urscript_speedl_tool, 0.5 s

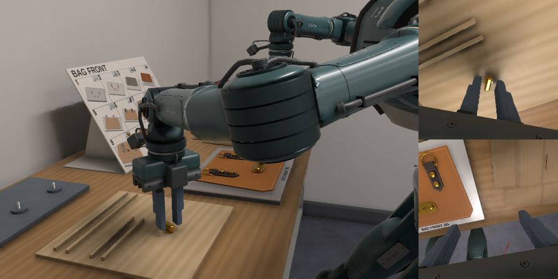R 195 204 1104, 0 100 0, 30 0 95, 92. L -75 338 639, 0 100 -1, 83 0 56, 22. Base. Camera 371, 0 28 96, 100 1 0

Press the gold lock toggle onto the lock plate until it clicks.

speedl(in_tool([0.000, 0.000, 0.000, 0.00, 0.00, 0.00]), a=5) # right
rq_move(43) # right
speedl(in_tool([0.000, 0.001, 0.008, 0.00, 0.00, 0.00]), a=5) # left
rq_move(254) # left
set_base([0.000, 0.000, 0.000])
